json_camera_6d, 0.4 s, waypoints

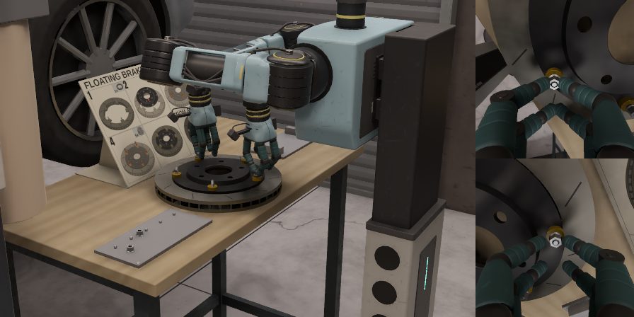R -87 -22 1886, 9 92 38, -35 -33 88, 19, tips 18 -18 131, 19 17 131, -19 18 131, -19 -18 131. L 63 23 1762, 9 91 39, -57 -28 77, 6, tips 19 11 130, 19 -12 130, -19 -4 128, -19 6 128. Base. Camera 1546, 0 -94 -35
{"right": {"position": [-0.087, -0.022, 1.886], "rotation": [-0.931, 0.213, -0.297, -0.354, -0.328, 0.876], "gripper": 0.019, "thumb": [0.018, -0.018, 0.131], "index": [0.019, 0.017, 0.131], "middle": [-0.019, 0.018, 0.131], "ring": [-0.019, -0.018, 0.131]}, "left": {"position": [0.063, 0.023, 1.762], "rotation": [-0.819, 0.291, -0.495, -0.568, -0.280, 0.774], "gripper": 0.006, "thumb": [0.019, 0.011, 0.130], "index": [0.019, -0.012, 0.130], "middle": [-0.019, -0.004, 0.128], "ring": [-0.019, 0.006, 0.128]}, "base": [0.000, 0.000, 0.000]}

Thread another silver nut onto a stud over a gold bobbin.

{"right": {"position": [-0.099, -0.026, 1.897], "rotation": [-0.230, 0.431, -0.873, -0.973, -0.087, 0.213], "gripper": 0.019, "thumb": [0.018, -0.018, 0.131], "index": [0.019, 0.017, 0.131], "middle": [-0.019, 0.017, 0.131], "ring": [-0.019, -0.018, 0.131]}, "left": {"position": [0.065, 0.029, 1.749], "rotation": [-0.970, 0.024, 0.242, 0.220, -0.332, 0.917], "gripper": 0.000, "thumb": [0.019, -0.010, 0.120], "index": [0.019, 0.021, 0.110], "middle": [-0.019, 0.019, 0.113], "ring": [-0.019, -0.017, 0.113]}, "base": [0.000, 0.000, 0.000]}
